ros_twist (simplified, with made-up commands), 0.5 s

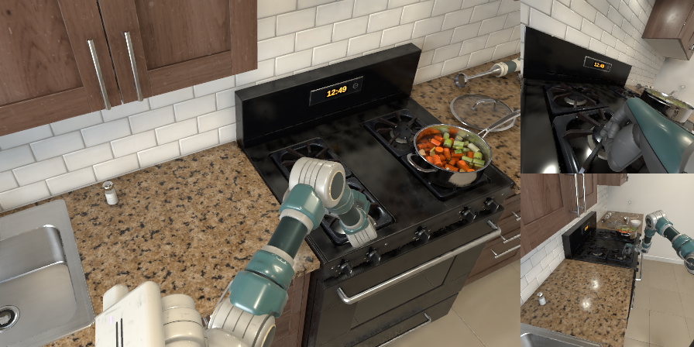R 66 -809 63, 42 -36 -84, 3 -91 41, 0, tips 21 44 81, 17 47 124, 6 44 74, -10 40 66, -22 39 60. Base. Camera -160 188 1166, 33 -64 -70, -89 -45 0

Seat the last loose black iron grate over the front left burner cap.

twist: {linear: {x: 0.077, y: 0.027, z: -0.055}, angular: {x: 0.00, y: 0.23, z: 0.14}}
gripper: {position: 0.000}
thumb: {thumb_x: 0.000, thumb_y: 0.000, thumb_z: 0.000}
index: {index_x: 0.000, index_y: 0.000, index_z: 0.000}
middle: {middle_x: 0.000, middle_y: 0.000, middle_z: 0.000}
ring: {ring_x: 0.000, ring_y: 0.000, ring_z: 0.000}
little: {little_x: 0.000, little_y: 0.000, little_z: 0.000}
cmd_vel: {linear: {x: 0.000, y: 0.000}, angular: {z: 0.000}}
